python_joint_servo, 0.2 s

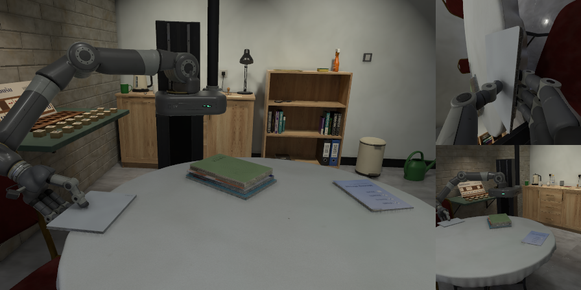R joints 67 81 19 59 -6 98 10, 512 -345 5, 28 80 -53, -17 -50 -85, 10, tips 0 -23 176, 30 13 178, 0 10 179, -30 10 178. Torso joints 747. Base. Camera 1353 -110 434, -94 20 -29, 20 98 2
arm.servo_j([1.162, 1.406, 0.338, 1.036, -0.101, 1.707, 0.181])
arm.gripper.move(0.010)
arm.move_thumb(0.000, -0.023, 0.176)
arm.move_index(0.030, 0.013, 0.178)
arm.move_middle(0.000, 0.010, 0.179)
arm.move_ring(-0.030, 0.010, 0.178)
torso.move(0.747)
base.move(0.000, 0.000, 0.000)

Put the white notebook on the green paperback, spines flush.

arm.servo_j([1.162, 1.390, 0.339, 1.054, -0.095, 1.702, 0.186])
arm.gripper.move(0.009)
arm.move_index(0.030, 0.009, 0.178)
arm.move_middle(0.000, 0.010, 0.178)
arm.move_ring(-0.030, 0.010, 0.177)
